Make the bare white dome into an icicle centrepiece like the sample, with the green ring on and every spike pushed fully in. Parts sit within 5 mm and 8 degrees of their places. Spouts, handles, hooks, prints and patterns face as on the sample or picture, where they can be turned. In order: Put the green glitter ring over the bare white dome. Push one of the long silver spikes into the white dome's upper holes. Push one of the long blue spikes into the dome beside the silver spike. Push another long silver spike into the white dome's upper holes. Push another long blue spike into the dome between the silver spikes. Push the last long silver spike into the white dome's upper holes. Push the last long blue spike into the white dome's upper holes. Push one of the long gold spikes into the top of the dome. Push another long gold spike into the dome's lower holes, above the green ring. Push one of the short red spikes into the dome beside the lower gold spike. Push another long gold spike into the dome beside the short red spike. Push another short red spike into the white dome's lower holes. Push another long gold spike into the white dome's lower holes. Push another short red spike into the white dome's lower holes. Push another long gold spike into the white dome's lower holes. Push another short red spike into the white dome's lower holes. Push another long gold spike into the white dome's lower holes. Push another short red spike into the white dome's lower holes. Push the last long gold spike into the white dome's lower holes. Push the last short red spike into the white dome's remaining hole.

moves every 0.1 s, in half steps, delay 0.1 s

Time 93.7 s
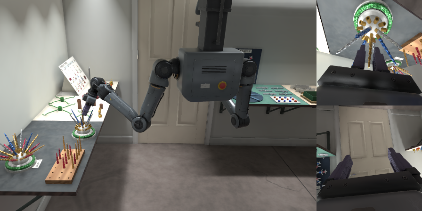C523 R594673734479563575405503470094e634677616 L389669620456589490524501403023e478671588

L530448579500518516500
L526454588498522519500
L523458593499524521500
L524462597500526520500
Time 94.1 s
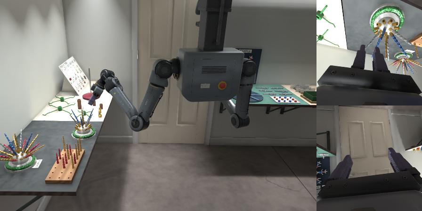C523 R594673734479563575405503470094e634677616 L395659638443582497508502400023e474670586

L526466599502526520500
L532468597502526518500
L538472596502528516500
L546478594505530513500
